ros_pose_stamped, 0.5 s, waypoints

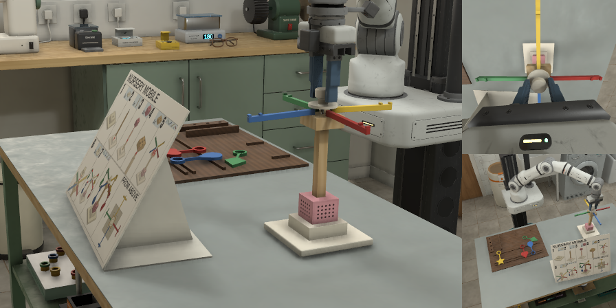R 565 462 1076, 0 1 -100, 1 100 1, 36. Base. Camera 1359 1547 1338, -47 -84 -27, -87 49 1
pose: {position: {x: 0.5649, y: 0.4615, z: 1.0756}, orientation: {x: 0.007, y: 1.000, z: 0.003, w: 0.000}}
gripper: {position: 0.0364}
base: {forward: 0.0000, left: 0.0000, turn_left: 0.000}

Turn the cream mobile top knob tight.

pose: {position: {x: 0.5652, y: 0.4617, z: 1.0758}, orientation: {x: -0.268, y: 0.963, z: 0.001, w: 0.002}}
gripper: {position: 0.0255}
base: {forward: 0.0002, left: 0.0000, turn_left: 0.000}
